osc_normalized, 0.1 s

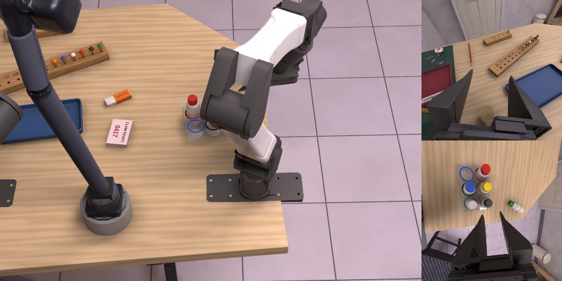R 244 -277 127, 33 36 -87, 87 25 43, 33. L 266 337 119, 87 -25 -42, -37 -90 -23, 75. Camera -780 -229 1201, 63 1 -78, -1 -100 -2

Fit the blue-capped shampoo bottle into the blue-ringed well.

[-0.025, 0.035, -0.006, -0.107, -0.013, 0.139, 0.13, 0.000, 0.000, 0.000, 0.000, 0.000, 0.000, -1.00]
